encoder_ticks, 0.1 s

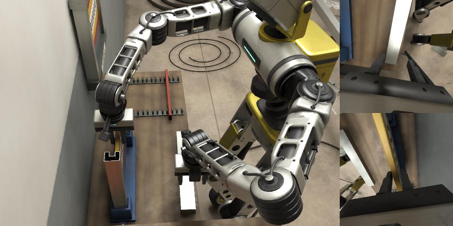R joints 90 -1 -97 57 -87 89 -21, 516 13 940, -2 -9 -100, 98 -20 0, 23. L joints 93 50 -119 126 79 -61 153, 321 161 857, -3 -12 -99, -97 23 0, 61. Torso joints 423. Base. Camera 548 744 1790, -18 -67 -72, -97 26 0
3077,2040,939,2691,1056,3058,1807,23,3111,2620,690,3484,2941,1353,3794,61,423,0,0,2048

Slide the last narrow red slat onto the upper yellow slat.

3092,2042,946,2696,1064,3072,1808,23,3111,2621,690,3485,2941,1353,3794,61,423,0,0,2048
